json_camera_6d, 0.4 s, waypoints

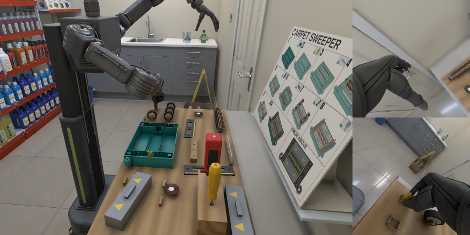R -112 -64 1288, -1 90 44, 9 -44 89, 1, tips 13 29 104, 13 48 105, 5 37 60, -8 34 53, -18 33 48. L 153 -444 1155, -1 90 44, -100 -5 8, 81, tips 13 10 103, 18 -89 104, 3 -90 105, -11 -90 102, -24 -88 86. Base. Camera 548, 1 -90 -44
{"right": {"position": [-0.112, -0.064, 1.288], "rotation": [-0.995, -0.048, 0.082, 0.095, -0.436, 0.895], "gripper": 0.001, "thumb": [0.013, 0.029, 0.104], "index": [0.013, 0.048, 0.105], "middle": [0.005, 0.037, 0.060], "ring": [-0.008, 0.034, 0.053], "little": [-0.018, 0.033, 0.048]}, "left": {"position": [0.153, -0.444, 1.155], "rotation": [-0.094, 0.438, -0.894, -0.995, -0.055, 0.078], "gripper": 0.081, "thumb": [0.013, 0.010, 0.103], "index": [0.018, -0.089, 0.104], "middle": [0.003, -0.090, 0.105], "ring": [-0.011, -0.090, 0.102], "little": [-0.024, -0.088, 0.086]}, "base": [0.000, 0.000, 0.000]}

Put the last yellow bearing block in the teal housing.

{"right": {"position": [-0.111, -0.117, 1.257], "rotation": [-0.995, -0.048, 0.082, 0.095, -0.436, 0.895], "gripper": 0.000, "thumb": [0.014, 0.038, 0.102], "index": [0.015, 0.039, 0.103], "middle": [0.005, 0.037, 0.056], "ring": [-0.008, 0.034, 0.051], "little": [-0.017, 0.033, 0.045]}, "left": {"position": [0.152, -0.444, 1.155], "rotation": [-0.094, 0.439, -0.894, -0.995, -0.054, 0.078], "gripper": 0.081, "thumb": [0.013, 0.010, 0.103], "index": [0.018, -0.089, 0.104], "middle": [0.003, -0.090, 0.105], "ring": [-0.011, -0.090, 0.102], "little": [-0.024, -0.088, 0.086]}, "base": [0.000, 0.000, 0.000]}
